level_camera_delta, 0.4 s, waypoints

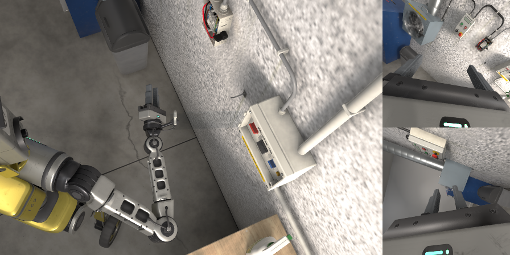R -73 1282 596, -4 -8 100, 52 85 9, 31. L -647 1033 622, 71 30 63, 70 -35 -62, 110. Camera 2374, 5 94 33, 100 -5 0

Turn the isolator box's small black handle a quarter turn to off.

R551475524511546521500 L500500500
